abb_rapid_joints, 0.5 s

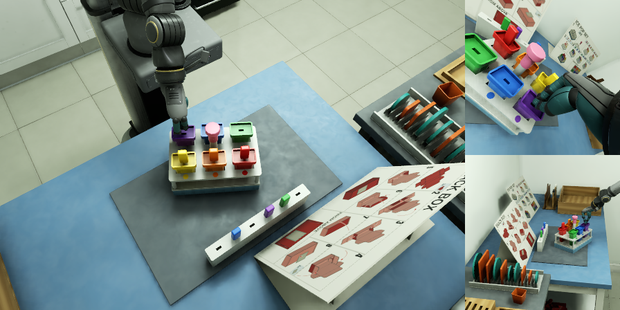R joints 55 -4 42 133 -29 17 43, 433 -97 148, 0 0 -100, 87 -49 0, 0, tips 11 37 103, 18 39 105, 3 41 105. Torso joints 545. Base. Camera 858 -258 785, -40 29 -87, 56 83 2
MoveAbsJ [54.8,-3.9,42.4,132.8,-28.7,16.7,42.6], vmax, fine, tool0;
g_MoveTo 0.0;
Set_thumb [10.8,37.4,103.1];
Set_index [18.4,39.5,104.6];
Set_middle [2.8,41.1,104.7];
Set_torso [545.3];
Set_base [0.0,0.0,0.0];

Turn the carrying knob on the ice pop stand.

MoveAbsJ [49.5,-6.4,39.9,121.0,-16.6,30.1,32.5], vmax, fine, tool0;
g_MoveTo 45.6;
Set_thumb [12.6,9.4,104.4];
Set_index [18.4,68.5,105.6];
Set_middle [3.0,68.1,105.6];
